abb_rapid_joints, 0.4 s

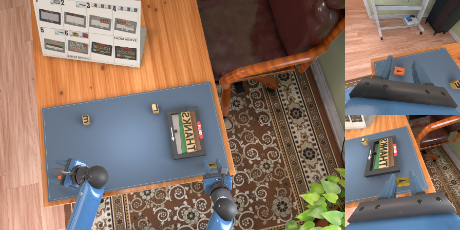R joints 15 -17 115 29 -53 142, 495 -242 807, 77 18 -61, 24 -97 1, 35. L joints -14 -7 114 -54 -105 -100, 402 315 850, 11 78 -61, 99 -13 0, 54. Torso joints 623. Base. Camera 205 -118 2211, 32 3 -95, 10 -99 0
T_ROB_R: MoveAbsJ [15.5,-16.6,114.7,28.6,-52.9,142.3], vmax, fine, tool0;
T_ROB_R: g_MoveTo 35.1;
T_ROB_L: MoveAbsJ [-14.2,-6.9,114.1,-54.5,-105.3,-99.9], vmax, fine, tool0;
T_ROB_L: g_MoveTo 54.0;
Set_torso [622.9];
Set_base [0.0,0.0,0.0];

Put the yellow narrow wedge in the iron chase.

T_ROB_R: MoveAbsJ [12.0,-12.6,118.3,22.0,-58.1,128.0], vmax, fine, tool0;
T_ROB_R: g_MoveTo 31.2;
T_ROB_L: MoveAbsJ [-14.2,-7.0,114.2,-54.5,-105.4,-99.9], vmax, fine, tool0;
